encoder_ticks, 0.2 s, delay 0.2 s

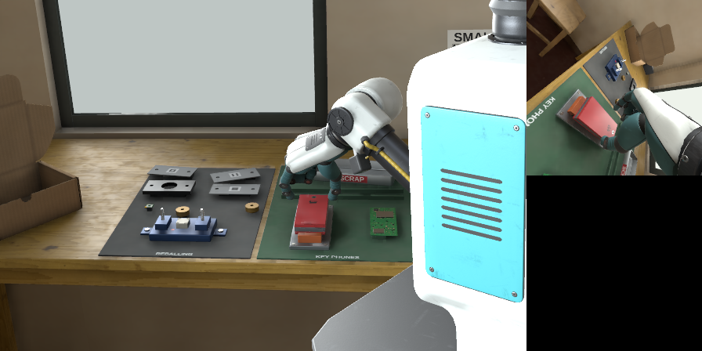R joints 21 18 109 22 -81 -39, 547 -318 861, 26 -33 -91, 79 61 0, 37, tips 15 11 124, 15 83 125, 6 44 74, -10 40 66, -22 39 60. Torso joints 298. Base. Camera -292 617 1429, 66 -64 -39, -71 -70 -5
2290,2256,3290,2300,1121,1610,37,15,11,124,15,83,125,6,44,74,-10,40,66,-22,39,60,298,0,0,2048

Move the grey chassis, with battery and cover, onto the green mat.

2279,2252,3280,2295,1143,1603,37,15,10,124,15,83,125,6,44,74,-10,40,66,-21,39,59,298,0,0,2048
